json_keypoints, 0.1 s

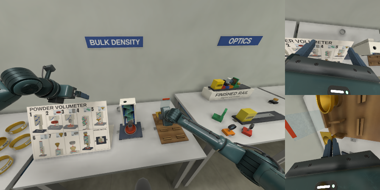R 605 -135 112, 69 10 -72, -71 -11 -69, 4. L 508 336 344, 70 0 -72, -2 -100 -1, 106. Base. Camera 119 0 607, 84 0 -54, 0 -100 0
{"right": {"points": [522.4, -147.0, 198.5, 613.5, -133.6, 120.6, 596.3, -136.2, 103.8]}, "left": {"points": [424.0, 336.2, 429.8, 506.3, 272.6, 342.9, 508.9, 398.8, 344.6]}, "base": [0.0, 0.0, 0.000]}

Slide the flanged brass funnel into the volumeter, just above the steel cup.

{"right": {"points": [485.3, -116.5, 205.6, 575.0, -104.0, 126.3, 560.5, -106.1, 112.2]}, "left": {"points": [423.6, 336.2, 430.0, 506.0, 272.6, 343.1, 508.6, 398.7, 344.9]}, "base": [0.0, 0.2, 0.000]}
